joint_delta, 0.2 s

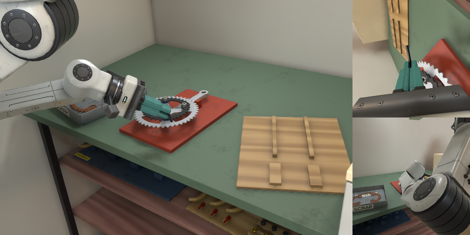R joints -135 62 125 131 -89 -37 -43, 611 78 101, 72 -49 -50, -45 22 -86, 5. Torso joints 524. Base. Camera 131 -680 575, 49 72 -48, 80 -60 -9

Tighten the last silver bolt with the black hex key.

R500500499500500500499495 B500500500
